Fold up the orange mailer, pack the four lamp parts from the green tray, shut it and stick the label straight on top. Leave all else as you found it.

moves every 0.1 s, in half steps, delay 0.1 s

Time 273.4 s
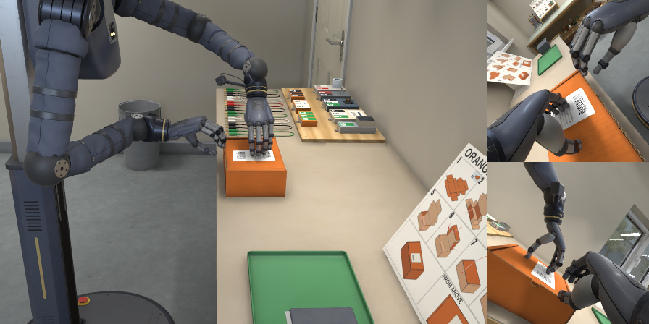C524 R486641589573568501568427504020t514528625i521563625m504563625r487564622l473566609e399625517 L512647609500600503490497599066t515493624i520413625m503412625r487412622l472411609e468580694

R493472415503502503500e490460418 L485490499i501500500
R505474406501498503500e505450406 L475490500m501499501
R512474398501496504500e510434398 L458492498i500499500m500505499
R514474397499496504500e514422399 L450498498
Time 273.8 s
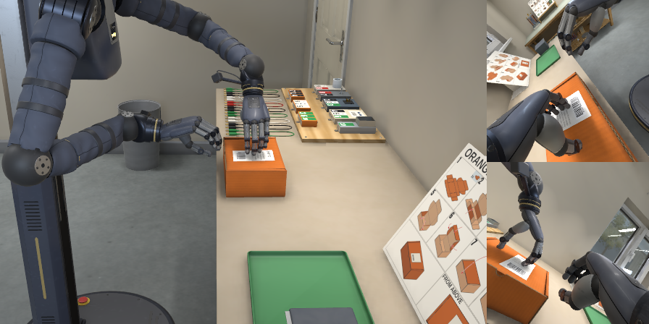C524 R486634567571570503570429502018t515530624i521563625m504563625r487564622l473566609e396612493 L506646609500600505490495599067t515493624i521413625m504409627r487412622l472411609e467579697

R515474406499496504500e517418408 L461508497m500504498
R514480422e517424426 L479518499m500502499
R509488450499500502500 L494518500
R506494477 L500514500
